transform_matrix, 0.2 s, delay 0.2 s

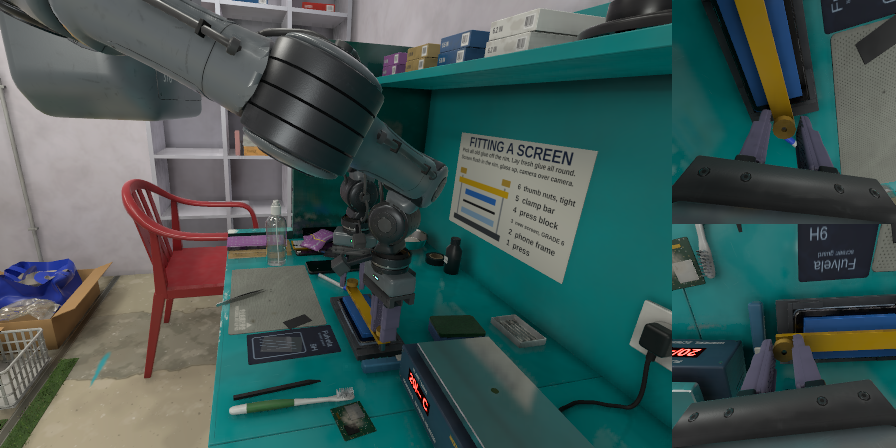R 458 -160 806, 0 0 -100, -32 95 0, 24. L 424 27 805, -1 0 -100, -97 25 1, 33. Base. Camera 319 -706 1185, 8 95 -31, 100 -7 4
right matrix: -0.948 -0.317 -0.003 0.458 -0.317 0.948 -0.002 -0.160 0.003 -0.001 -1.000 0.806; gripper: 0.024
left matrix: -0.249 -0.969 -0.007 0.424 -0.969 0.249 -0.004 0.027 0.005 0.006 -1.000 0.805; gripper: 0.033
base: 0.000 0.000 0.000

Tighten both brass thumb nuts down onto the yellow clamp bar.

right matrix: -0.273 -0.962 -0.001 0.459 -0.962 0.273 -0.001 -0.159 0.001 0.000 -1.000 0.806; gripper: 0.039
left matrix: 0.654 -0.757 -0.005 0.425 -0.757 -0.654 -0.002 0.028 -0.002 0.005 -1.000 0.805
